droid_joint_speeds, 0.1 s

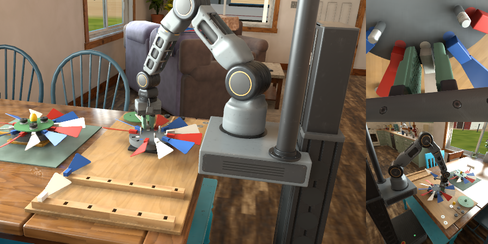R joints 26 41 112 0 27 34, 439 -183 838, 1 0 -100, 87 50 1, 20. Torso joints 530. Base. Camera 78 1111 1353, 15 -92 -35, -98 -18 4

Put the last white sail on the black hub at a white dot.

[-0.07, -0.28, 0.08, -0.01, 0.20, 0.08, 0.79, 0.000, 0.000, 0.000, 0.00]
